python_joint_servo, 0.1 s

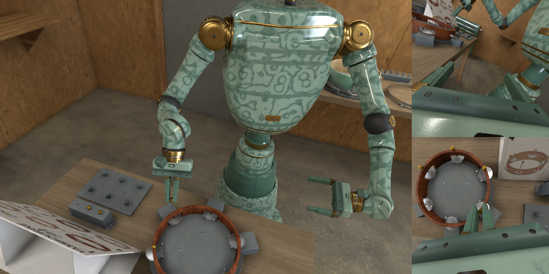R joints 10 32 -3 111 57 -102 -130, 473 -358 958, 49 -3 -87, -8 -100 -1, 11. L joints 37 26 -59 44 -74 107 -149, 383 120 885, -28 -96 -7, -95 26 15, 110. Torso joints 431. Base. Camera 953 -275 1590, -77 2 -63, -1 100 4
right.servo_j([0.173, 0.553, -0.055, 1.942, 1.001, -1.777, -2.276])
right.gripper.move(0.011)
left.servo_j([0.642, 0.459, -1.038, 0.771, -1.298, 1.866, -2.607])
left.gripper.move(0.110)
torso.move(0.431)
base.move(0.000, 0.000, 0.000)

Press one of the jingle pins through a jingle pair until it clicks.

right.servo_j([0.180, 0.547, -0.068, 1.923, 0.981, -1.755, -2.286])
right.gripper.move(0.000)
left.servo_j([0.641, 0.461, -1.037, 0.776, -1.297, 1.863, -2.605])
